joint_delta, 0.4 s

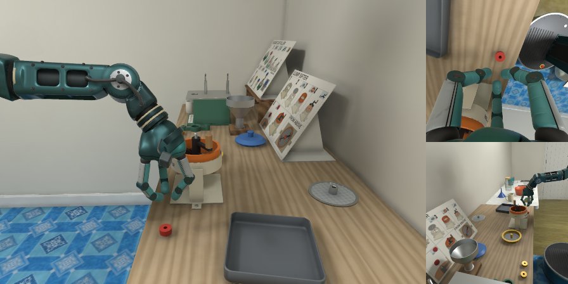R joints -9 4 82 -22 -51 -144, 459 25 95, 1 0 -100, -95 32 -1, 18, tips 0 -20 150, 14 8 148, -13 8 148. Torso joints 844. Base. Camera 537 -489 412, 4 93 -36, 100 -5 0

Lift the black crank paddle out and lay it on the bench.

R436537652542320419521t500493503i510506504m489507504
